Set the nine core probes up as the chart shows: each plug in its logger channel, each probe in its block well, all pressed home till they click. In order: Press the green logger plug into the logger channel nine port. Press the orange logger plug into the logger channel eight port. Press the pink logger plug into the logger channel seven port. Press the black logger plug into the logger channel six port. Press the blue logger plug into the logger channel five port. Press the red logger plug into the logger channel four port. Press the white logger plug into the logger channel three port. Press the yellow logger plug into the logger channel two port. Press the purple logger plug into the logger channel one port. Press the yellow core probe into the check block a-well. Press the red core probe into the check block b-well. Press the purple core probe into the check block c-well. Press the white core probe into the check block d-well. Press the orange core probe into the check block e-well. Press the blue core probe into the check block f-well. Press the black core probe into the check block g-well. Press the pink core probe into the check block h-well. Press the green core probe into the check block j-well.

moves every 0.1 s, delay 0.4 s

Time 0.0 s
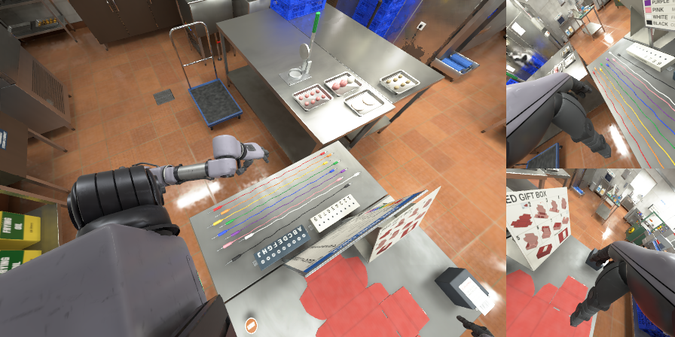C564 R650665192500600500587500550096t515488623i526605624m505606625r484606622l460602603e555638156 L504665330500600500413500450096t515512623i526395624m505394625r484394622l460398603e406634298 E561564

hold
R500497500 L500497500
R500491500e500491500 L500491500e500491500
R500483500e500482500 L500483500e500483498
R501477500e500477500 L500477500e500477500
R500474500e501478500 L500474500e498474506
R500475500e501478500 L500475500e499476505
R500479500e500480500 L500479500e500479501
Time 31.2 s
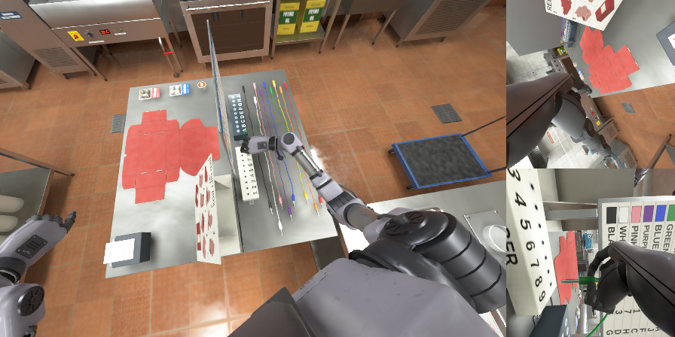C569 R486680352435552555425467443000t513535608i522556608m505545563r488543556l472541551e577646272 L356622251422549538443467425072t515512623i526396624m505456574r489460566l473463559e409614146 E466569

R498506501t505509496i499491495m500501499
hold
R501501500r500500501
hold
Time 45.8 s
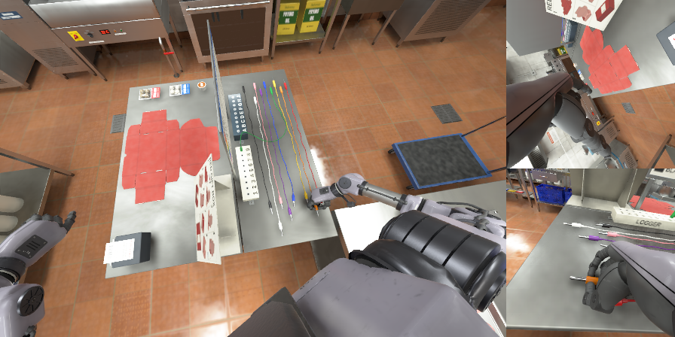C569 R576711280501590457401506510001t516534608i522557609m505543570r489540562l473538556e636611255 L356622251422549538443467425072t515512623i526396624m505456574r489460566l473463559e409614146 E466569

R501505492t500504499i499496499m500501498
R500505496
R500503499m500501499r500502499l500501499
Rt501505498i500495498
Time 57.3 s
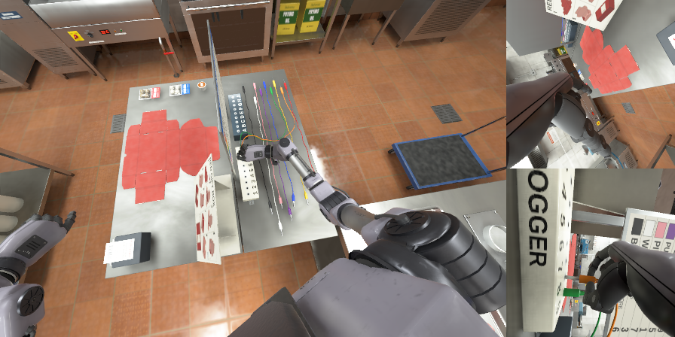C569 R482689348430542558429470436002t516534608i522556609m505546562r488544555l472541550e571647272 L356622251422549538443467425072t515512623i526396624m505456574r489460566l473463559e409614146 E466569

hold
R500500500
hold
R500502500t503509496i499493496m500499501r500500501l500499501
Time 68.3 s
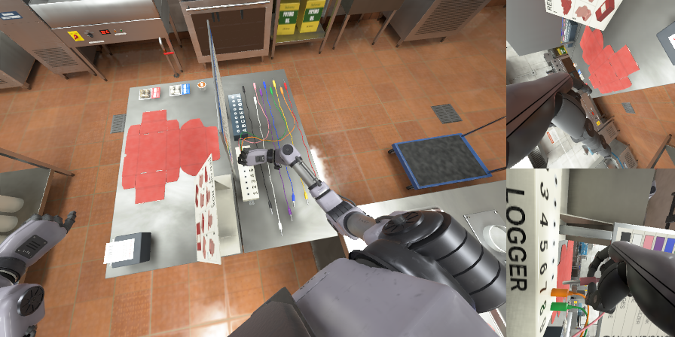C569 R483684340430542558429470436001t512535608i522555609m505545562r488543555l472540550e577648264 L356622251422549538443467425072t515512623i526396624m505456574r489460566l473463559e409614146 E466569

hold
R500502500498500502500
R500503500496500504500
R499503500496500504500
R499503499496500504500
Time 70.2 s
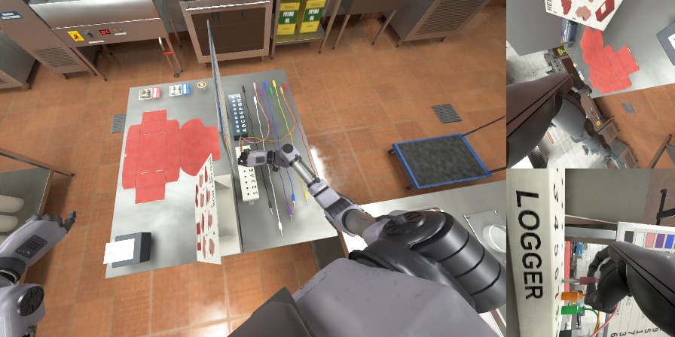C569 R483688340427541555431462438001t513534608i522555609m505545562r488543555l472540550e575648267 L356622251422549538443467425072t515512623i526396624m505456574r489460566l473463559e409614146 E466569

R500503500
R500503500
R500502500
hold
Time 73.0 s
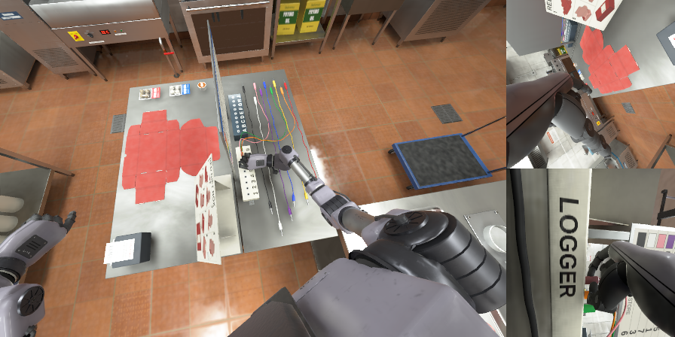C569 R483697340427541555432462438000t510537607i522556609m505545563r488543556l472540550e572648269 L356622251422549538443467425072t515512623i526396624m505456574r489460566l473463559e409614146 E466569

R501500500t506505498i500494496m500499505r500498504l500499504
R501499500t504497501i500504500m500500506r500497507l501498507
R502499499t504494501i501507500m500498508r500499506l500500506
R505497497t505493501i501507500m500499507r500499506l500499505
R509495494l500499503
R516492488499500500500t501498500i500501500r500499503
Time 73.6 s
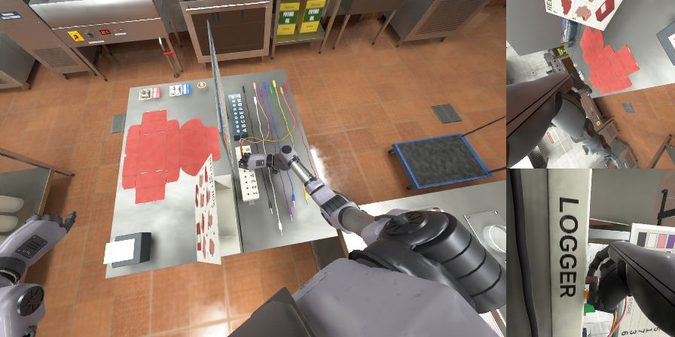C569 R483697340427541555431462438000t511536607i522556609m505545564r488542557l472540552e572648269 L356622251422549538443467425072t515512623i526396624m505456574r489460566l473463559e409614146 E466569

R522489481497501498500m500500501
R527487474491503494500t499501500
R528486470484504490500
R523488472480505489500
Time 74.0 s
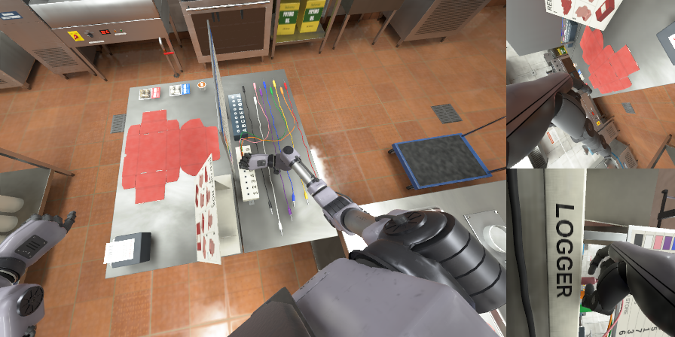C569 R485696339428541555431462438009t516529608i522564609m505543573r489540565l473538559e575648267 L356622251422549538443467425072t515512623i526396624m505456574r489460566l473463559e409614146 E466569

R518491475479506489500
R515494477479507488500
R514496478479507488500
R513497479479506488500
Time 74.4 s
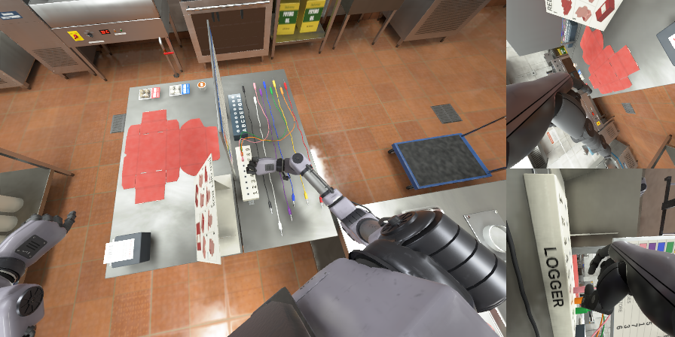C569 R495692330432551553427461444009t516529608i522563609m505543574r489540566l473538560e590647257 L356622251422549538443468425072t515512623i526396624m505456574r489460566l473463559e409614146 E466569

R512498479479506487500
R511500480479506487500
R510502480479506488500
R509503481479506488500
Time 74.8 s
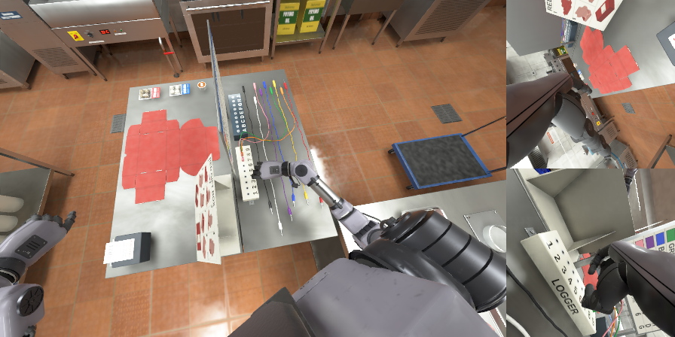C569 R505689318450579536414462465008t516530608i522563609m505543574r489540566l473538560e596645247 L356622251422549538443467425072t515512623i526396624m505456574r489460566l473463559e409614146 E466569

R509504482479506488500
R508506483479505488500
R508508482478505487500
R507510483479506487500
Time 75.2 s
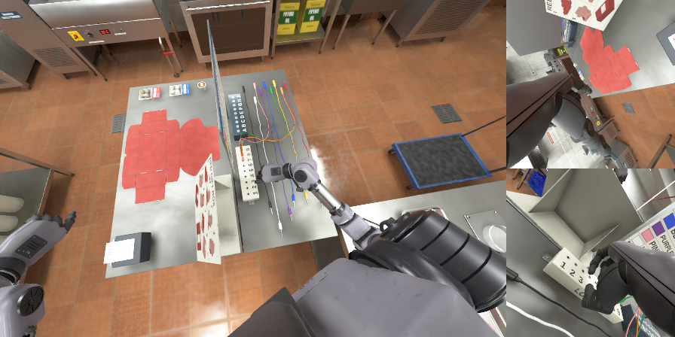C569 R511689308470594512405472484008t516530608i522563609m505543574r489540566l473538560e595646244 L356622251422549538443467425072t515512623i526396624m505456574r489460566l473463559e409614146 E466569

R506513485480506488500
R505515487482505490500
R504515491487503492500
R503515494492502495500
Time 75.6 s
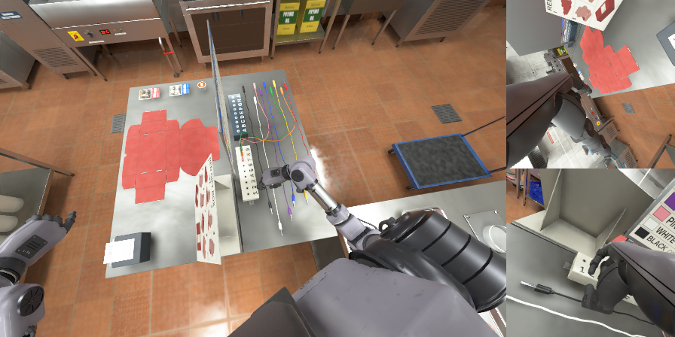C569 R515691300485598488401485497008t515530608i522563609m505543574r489540566l473538560e590647244 L356622251422549538443467425072t515512623i526396624m505456574r489460566l473463559e409614146 E466569

R501515497
R500510499
R500506500
hold
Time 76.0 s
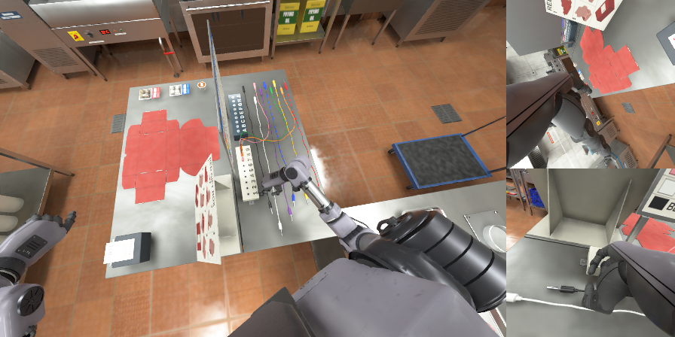C569 R518698293501592460400504507008t516530608i522563609m505543574r489540566l473538560e585649245 L356622251422549538443467425072t515512623i526396624m505456574r489460566l473463559e409614146 E466569

hold
hold
R501503492500499500500
R503507485500498500500
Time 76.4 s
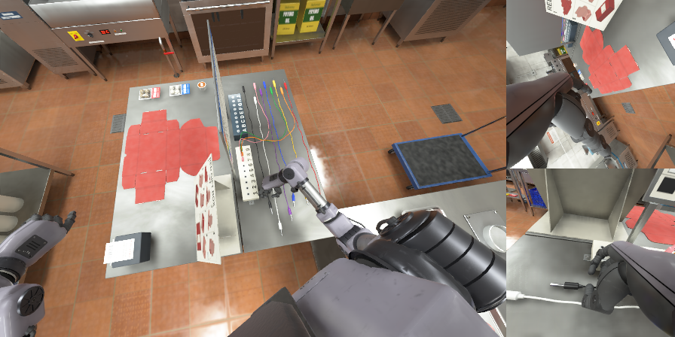C569 R519702292502590457400506508008t516530608i522563609m505543574r489540566l473538560e583649244 L356622251422549538443467425072t515512623i526396624m505456574r489460566l473463559e409614146 E466569

R503508481
R503508482500499500500
R502510489
R500513496
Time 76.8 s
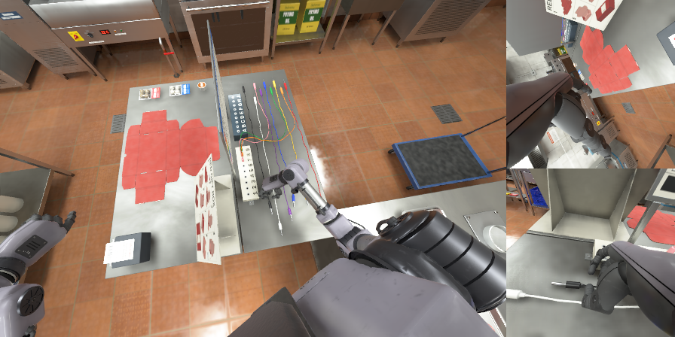C569 R519703290502591458400506507008t516530608i522563609m505543574r489540566l473538560e583649243 L356622251422549538443467425072t515512623i526396624m505456574r489460566l473463559e409614146 E466569

R499512501
R500509501
R501506500
R500504500
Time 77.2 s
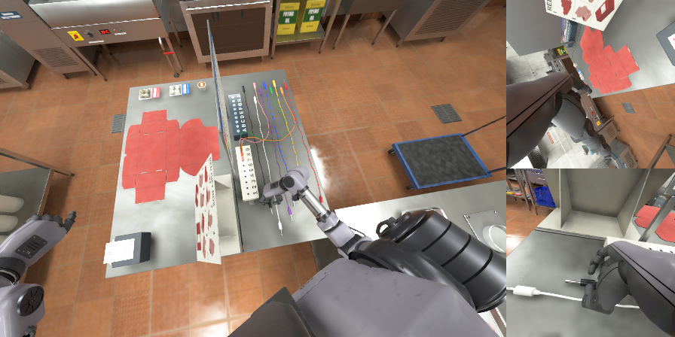C569 R520708284503591458400506506008t516530608i522563609m505543574r489540566l473538560e583649237 L356622251422549538443467425072t515512623i526396624m505456574r489460566l473463559e409614146 E466569

R500502500
hold
hold
hold
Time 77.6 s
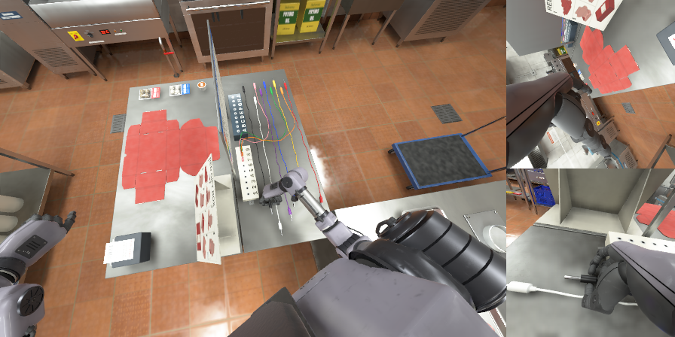C569 R520711284503590458400506506008t516530608i522563609m505543574r489540566l473538560e582649238 L356622251422549538443467425072t515512623i526396624m505456574r489460566l473463559e409614146 E466569

Rt500502500i500497500
R500501500t500504500i500496500
Ri500496500
Ri500496500
Rt500502500i500498500
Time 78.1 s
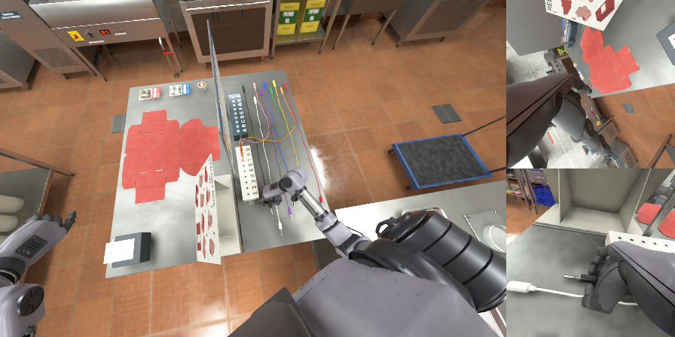C569 R520711284503591458400506506008t516530608i522563609m505543574r489540566l473538560e582650238 L356622251422549538443467425072t515512623i526396624m505456574r489460566l473463559e409614146 E466569

Rt500503499i500496498
Rt501512494i499487492m500500497r500500498l500500498
Rt502521489i498480486r500500497
Rt503521489m500500497l500500497
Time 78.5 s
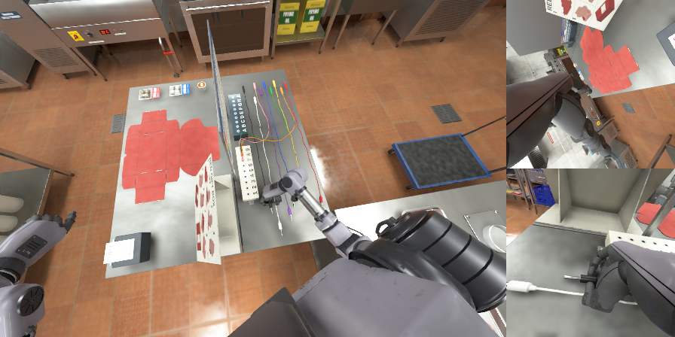C569 R520711284503591458400506506003t516533608i522559609m505543574r489540566l473538560e582650238 L356622251422549538443467425072t515512623i526396624m505456574r489460566l473463559e409614146 E466569

Rt503517492i499485491m500500497r500500497
R500499500t504519490i499483489m500500497r500500497l500500498
R501497500t504521488i498481487m500500497l500500498
R502491502t505521489i499481488m500500497r500500497l500500498
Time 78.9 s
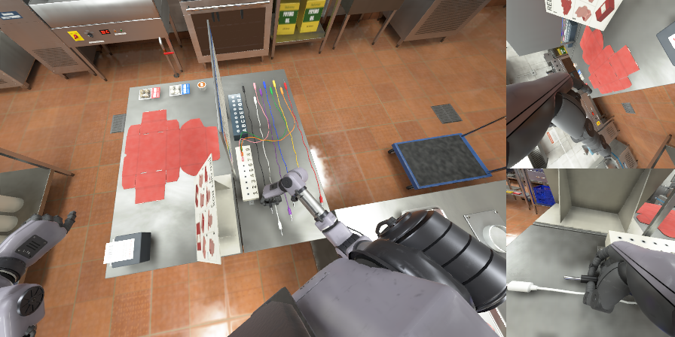C569 R520711284503591458400506506000t515535607i522556608m505543572r489540564l473538558e582650238 L356622251422549538443467425072t515512623i526396624m505456574r489460566l473463559e409614146 E466569

R502484503t505516492i499485491m500500497l500500498
R501477508501499500500t505512495i499489494m500500497r500501497l500501498
R498470514503498502500t505510496i499490495m500500497r500501497l500501498
R494467521508497505500l500501498
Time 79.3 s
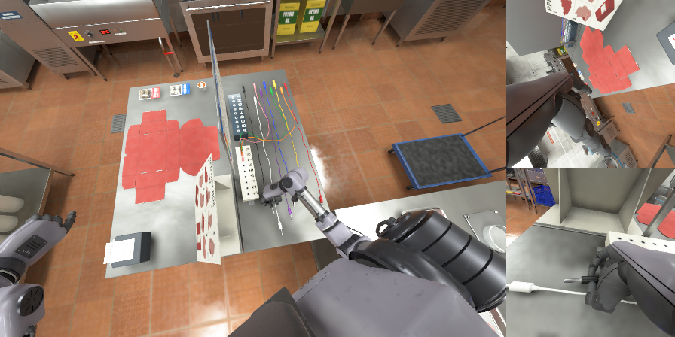C569 R520710284503591458400506506000t512536607i522556608m505543568r489540561l473538555e582649237 L356622251422549538443467425072t515512623i526396624m505456574r489460566l473463559e409614146 E466569

R490467527514496508500t504511495m500501498r500501499l500501498
R487471528519494511500i499489494r500502499
R485477528521493511500t504513494i499488493m500501499l500501499
R484481527521493511500t504515492i499486491
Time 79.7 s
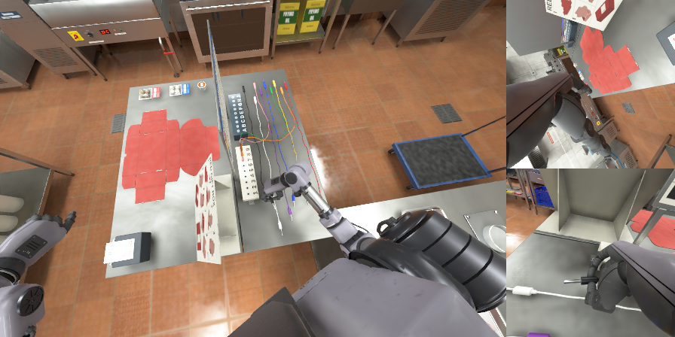C569 R520700289502592461400504504000t513535608i522556609m505543564r488541557l473539553e586649240 L356622251422549538443467425072t515512623i526396624m505456574r489460566l473463559e409614146 E466569

R483484526521494512500t504514493i499487492
R483488524521494512500t504512494i499488493l500501500
R484490522521494512500t505515493i499486492
R483492522521493512500t506517491i499484490
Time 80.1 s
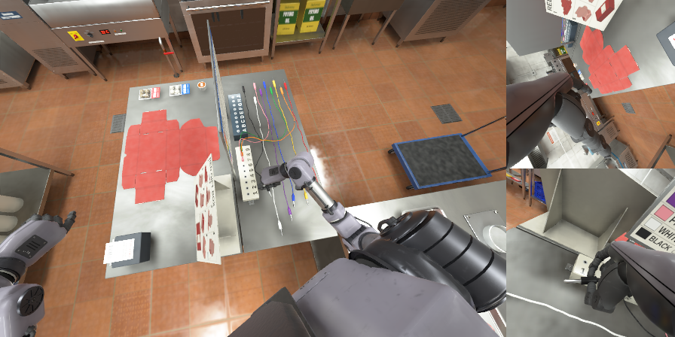C569 R514688302489599488401488494000t513535608i522556609m505545563r488543556l472540551e588648245 L356622251422549538443467425072t515512623i526396624m505456574r489460566l473463559e409614146 E466569

R483494522521493512500t506520489i499482488
R483496520521494512500t506522487i498481486
R483497519521494512500t506524485i498479484
R484499517521494511500t507523486
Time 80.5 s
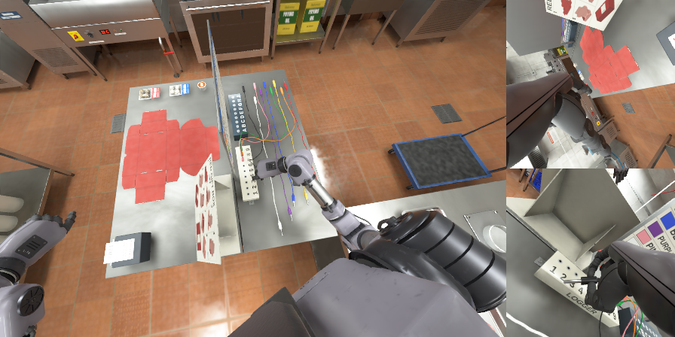C569 R505683313471594516406475478000t513535608i522556609m505545563r488543556l472541551e587648247 L356622251422549538443467425072t515512623i526396624m505456574r489460566l473463559e409614146 E466569

R483500517521494512500t508521488i499480486
R483502516521493512500t508516491i499484489m500501499r500501499l500500499
R484504515522493512500t507512494i499488493
R485506514520494511500t507514493i499487491
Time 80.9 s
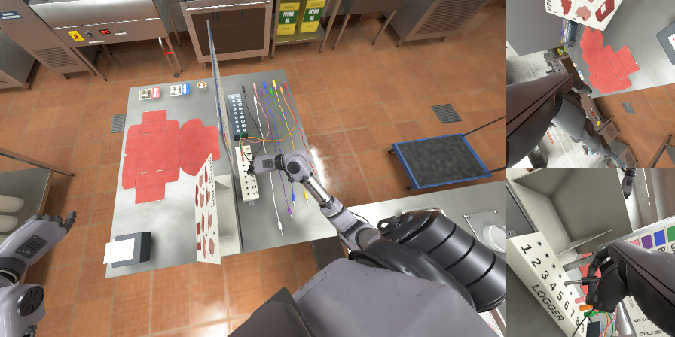C569 R497681322453579539414468461000t511536608i522555609m505545563r488543556l472541551e586649249 L356622251422549538443467425072t515512623i526396624m505456574r489460566l473463559e409614146 E466569

R488508510516495508500t507517491i499485489
R491509507511497505500t507516491i499485490
R493511505505498503500t506514493i499487492
R495510503t506511495i499490494
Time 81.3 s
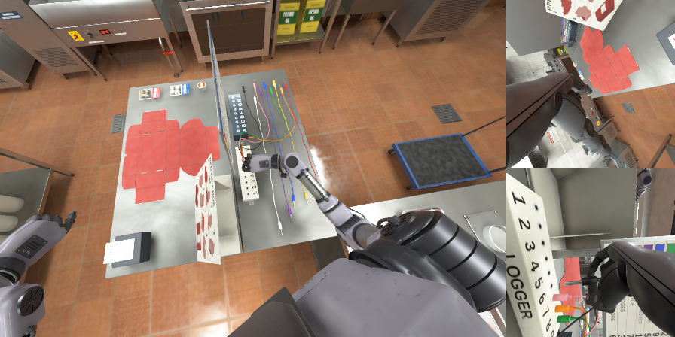C569 R489681330436554554424468443000t512535608i522555609m505546562r488544555l472541550e584649253 L356622251422549538443467425072t515512623i526396624m505456574r489460566l473463559e409614146 E466569

R497506501m500500501r500500501l500500501
R499503500
hold
hold
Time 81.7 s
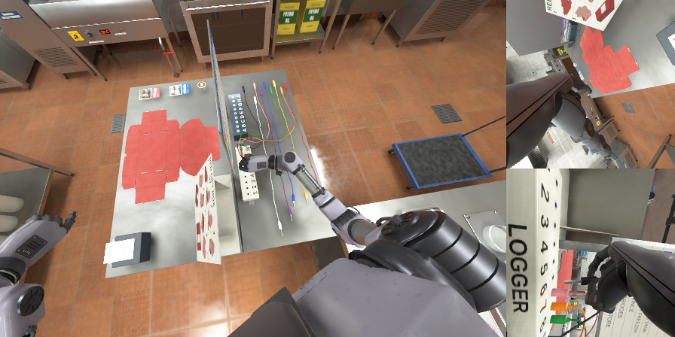C569 R485685333430542558429471436000t512535608i522555609m505546562r488544555l472541550e580649257 L356622251422549538443467425072t515512623i526396624m505456574r489460566l473463559e409614146 E466569

R500500500
hold
hold
R499503500498500502500
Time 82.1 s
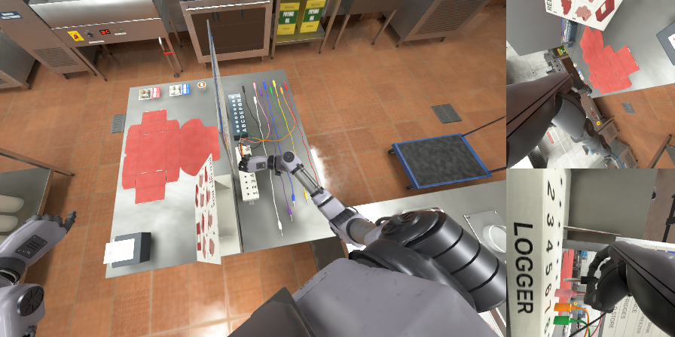C569 R484686333430542558429471436001t514535608i522556609m505546563r488544556l472541551e579649258 L356622251422549538443467425072t515512623i526396624m505456574r489460566l473463559e409614146 E466569

R499505500496500504500
R500505500497500503500
R500504500
R500502500
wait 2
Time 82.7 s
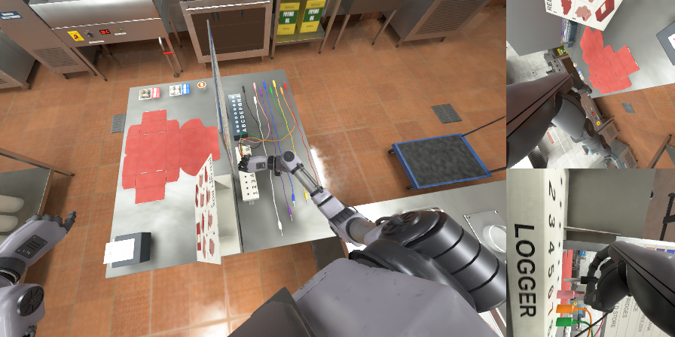C569 R484687333429542556430467437001t514535608i522556609m505546563r488544556l472541551e579649259 L356622251422549538443467425072t515512623i526396624m505456574r489460566l473463559e409614146 E466569

hold
R500501500
R500502500
R500502500
R500502500
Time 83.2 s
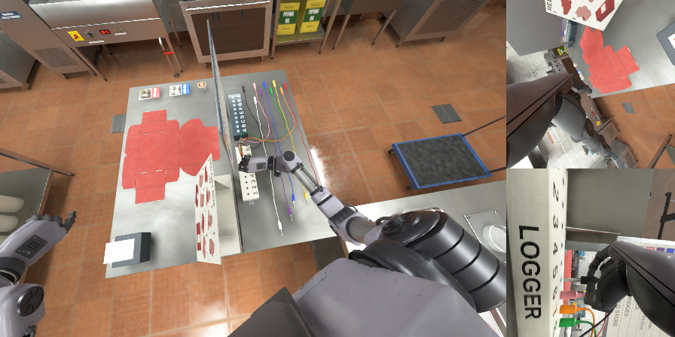C569 R484688333428542556430466437001t514535608i522556609m505546563r488544556l472541551e579649259 L356622251422549538443467425072t515512623i526396624m505456574r489460566l473463559e409614146 E466569

R500502500
R500502500
R500502500
R500503500t503512495r500499500
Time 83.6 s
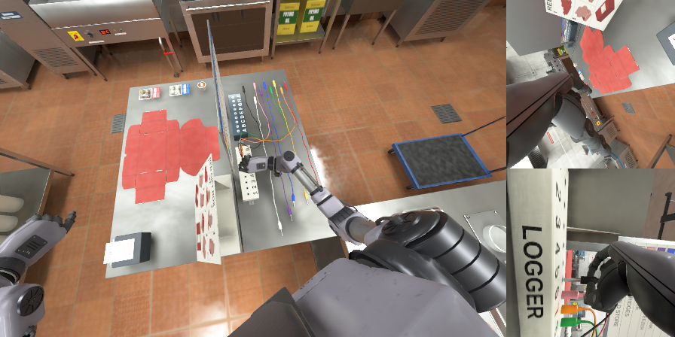C569 R484689333428542556430466437001t514535608i522556609m505546563r488544556l472541551e578649259 L356622251422549538443467425072t515512623i526396624m505456574r489460566l473463559e409614146 E466569

R500503500
R500502500
R500502500
R500502500
